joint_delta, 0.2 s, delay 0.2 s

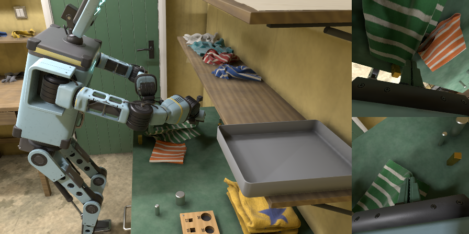R joints 91 13 -83 57 -90 46 -31, 651 12 857, 25 57 -78, 92 -40 1, 2. L joints 84 13 -80 102 -116 79 109, 406 -73 873, 3 -34 -94, 41 -86 32, 2. Torso joints 449. Base. Camera 407 -1305 1600, 9 88 -47, 99 -10 0

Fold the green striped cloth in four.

R490502506482510498471498 L498487499480501496494499 B500500500
